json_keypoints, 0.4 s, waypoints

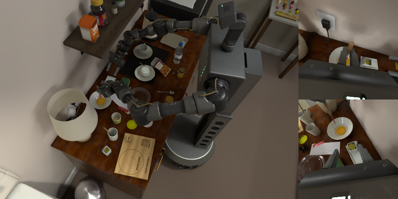R 727 -97 147, 31 67 -68, 91 -42 0, 60. L 756 102 192, 80 -14 -58, -16 -99 3, 11. Base. Camera 342 865 1458, 4 -51 -86, -98 -18 6
{"right": {"points": [690.4, -176.6, 229.0, 690.6, -80.1, 147.2, 763.5, -113.4, 147.4]}, "left": {"points": [660.2, 119.5, 262.0, 753.7, 87.4, 192.3, 758.4, 117.5, 191.5]}, "base": [0.0, 0.0, 0.000]}

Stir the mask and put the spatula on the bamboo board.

{"right": {"points": [690.1, -176.1, 229.3, 690.4, -79.7, 147.4, 763.3, -113.0, 147.6]}, "left": {"points": [609.5, 180.8, 303.6, 694.6, 159.9, 220.9, 693.4, 179.7, 217.2]}, "base": [-0.1, 0.0, 0.000]}
